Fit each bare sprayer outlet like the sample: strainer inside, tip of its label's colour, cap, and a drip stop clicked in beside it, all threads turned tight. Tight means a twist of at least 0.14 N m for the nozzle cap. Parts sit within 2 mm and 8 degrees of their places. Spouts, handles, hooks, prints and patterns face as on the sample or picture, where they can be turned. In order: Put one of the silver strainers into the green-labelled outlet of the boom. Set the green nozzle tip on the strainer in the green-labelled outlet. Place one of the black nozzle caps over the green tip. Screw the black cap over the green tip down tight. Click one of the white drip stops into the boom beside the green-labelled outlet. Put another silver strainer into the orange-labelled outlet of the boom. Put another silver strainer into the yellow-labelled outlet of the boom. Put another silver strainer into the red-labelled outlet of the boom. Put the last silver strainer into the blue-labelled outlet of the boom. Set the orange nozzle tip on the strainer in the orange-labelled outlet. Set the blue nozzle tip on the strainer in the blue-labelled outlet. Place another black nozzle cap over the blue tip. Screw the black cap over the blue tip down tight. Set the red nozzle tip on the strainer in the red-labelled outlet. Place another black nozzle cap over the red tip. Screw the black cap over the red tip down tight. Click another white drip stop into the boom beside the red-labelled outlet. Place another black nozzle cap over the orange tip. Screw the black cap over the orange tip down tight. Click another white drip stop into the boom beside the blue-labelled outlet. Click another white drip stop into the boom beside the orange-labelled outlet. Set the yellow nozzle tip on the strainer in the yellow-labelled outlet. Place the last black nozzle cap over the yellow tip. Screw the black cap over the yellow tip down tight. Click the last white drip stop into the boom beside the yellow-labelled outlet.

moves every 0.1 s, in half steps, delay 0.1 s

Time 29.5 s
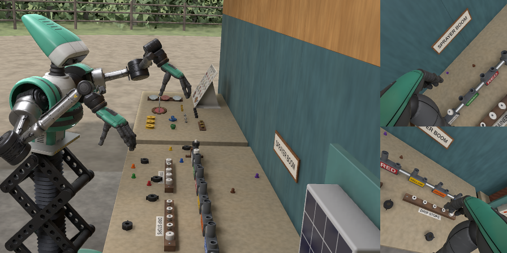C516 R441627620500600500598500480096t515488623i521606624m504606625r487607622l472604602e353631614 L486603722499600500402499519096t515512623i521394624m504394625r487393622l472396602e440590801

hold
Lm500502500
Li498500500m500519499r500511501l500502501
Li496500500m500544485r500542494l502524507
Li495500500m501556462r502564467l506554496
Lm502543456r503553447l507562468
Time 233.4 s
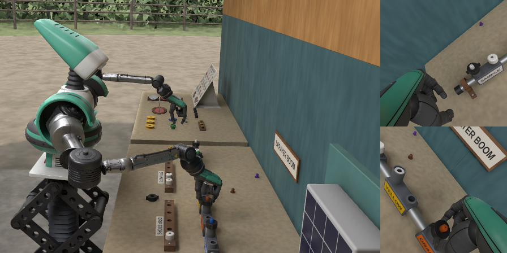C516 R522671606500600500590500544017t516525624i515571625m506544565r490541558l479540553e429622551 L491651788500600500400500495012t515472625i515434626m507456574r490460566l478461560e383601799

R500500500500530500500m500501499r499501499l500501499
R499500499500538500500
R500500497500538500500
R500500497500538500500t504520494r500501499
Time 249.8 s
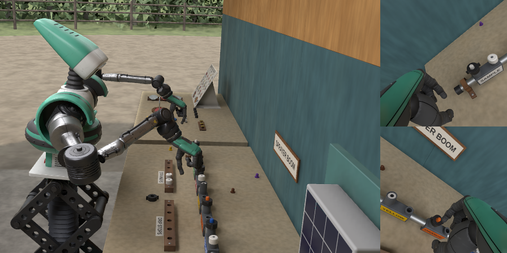C516 R505647616502600499600498497023t515520625i515573625m507543574r490540566l479539559e429619551 L491651788500600500400500495012t515472625i515434626m507456574r490460566l478461560e383601799

R471520602500486500500
R472524601500486500500e557530548
R472530601500486500500e554528551
R472534598500486500500
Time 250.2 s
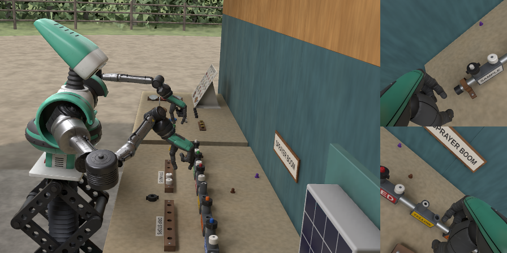C516 R499652638501600499600499507023t515520625i515573625m507543574r490540566l479539559e441627560 L491651788500600500400500495012t515472625i515434626m507456574r490460566l478461560e383601799

R473538596500486500500
R474544595501486501500
R474548592501486501500
R475554588501488499500
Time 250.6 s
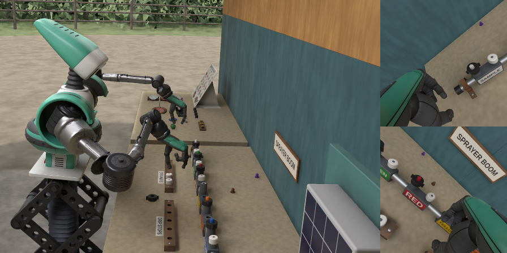C516 R494660658501600499598499517023t515520625i515573625m507543574r490540566l479539559e451634573 L491651788500600500400500495012t515472625i515434626m507456574r490460566l478461560e383601799

R477558584501490499500
R480558573500490500500e517528553
R484552560500490500500e511520542
R488540543500492500500
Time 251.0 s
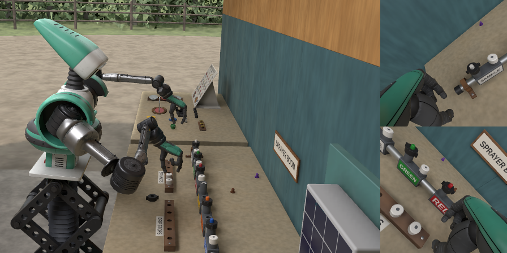C516 R489672676501600499597499525023t515520625i515573625m507543574r490540566l479539559e456641586 L491651788500600500400500495012t515472625i515434626m507456574r490460566l478461560e383601799

R492530527501494499500
R495516512501496499500
hold
R500500500
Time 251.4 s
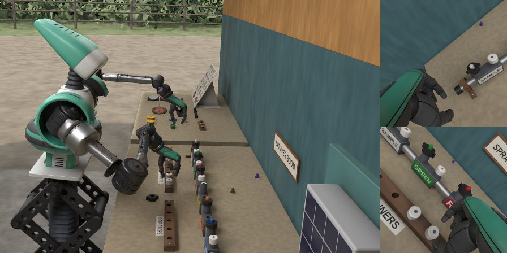C516 R487679682502600499595499530023t515520625i515573625m507543574r490540566l479539559e456644591 L491651788500600500400500495012t515472625i515434626m507456574r490460566l478461560e383601799

R500500500
R500500500
R499506501500500503500
R499516501502500504500
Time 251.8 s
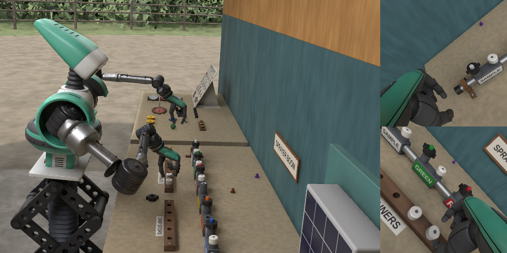C516 R487679683502600500595498530023t515520625i515573625m507543574r490540566l479539559e456644591 L491651788500600500400500495012t515472625i515434626m507456574r490460566l478461560e383601799

R499522501
R500522500
R500518500
R500514500t500504500i500497500
